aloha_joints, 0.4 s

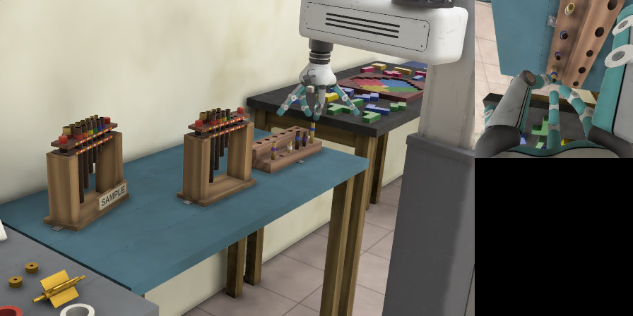R joints 31 74 73 0 34 -3, 584 -311 733, 0 0 -100, 88 -47 0, 19, tips 0 -18 147, 112 -36 130, 10 14 146, -10 14 146, -113 -37 129. Torso joints 770. Base. Camera -609 1001 1223, 71 -61 -34, -64 -77 5
[0.538, 1.284, 1.268, 0.008, 0.585, -0.051, 0.12, 0.000, -0.018, 0.147, 0.112, -0.036, 0.130, 0.010, 0.014, 0.146, -0.010, 0.014, 0.146, -0.113, -0.037, 0.129, 0.770, 0.000, 0.000, 0.000]

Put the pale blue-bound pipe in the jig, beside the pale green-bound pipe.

[0.536, 1.299, 1.256, 0.008, 0.582, -0.049, 0.12, 0.000, -0.018, 0.147, 0.113, -0.036, 0.129, 0.010, 0.014, 0.147, -0.010, 0.014, 0.147, -0.113, -0.037, 0.129, 0.770, 0.000, 0.000, 0.000]
